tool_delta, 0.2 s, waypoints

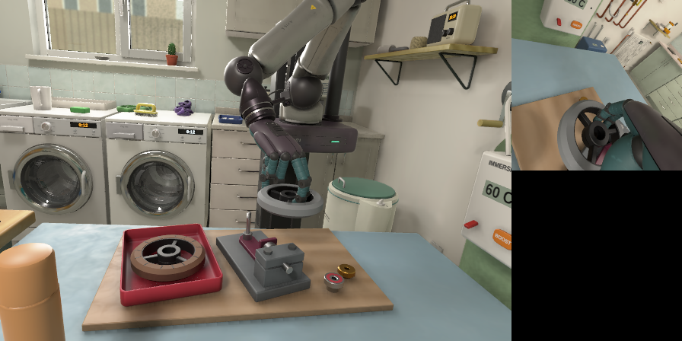R 64 205 579, 1 100 -1, 67 -1 -74, 73, tips 16 3 125, 24 92 125, 6 91 125, -10 41 57, -21 40 52. Camera 330, 2 28 96, 100 -7 0

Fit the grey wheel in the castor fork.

R451468499500500516485t501522499i499490501m500489499r500500500l500500500
